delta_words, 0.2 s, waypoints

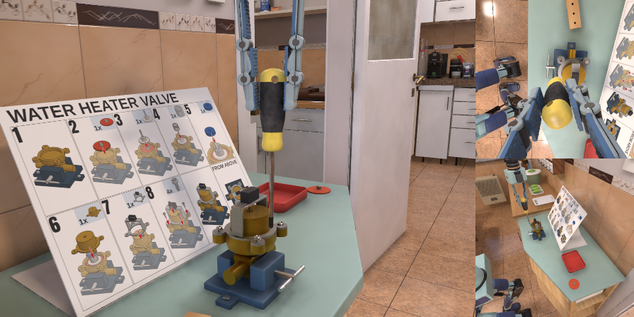R 39 38 502, 0 100 -1, -96 0 26, 33. Base. Camera 1157, -1 23 97, 100 3 0

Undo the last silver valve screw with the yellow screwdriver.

R right 7 up 1 away 4 cw 29 close 9 B500500500
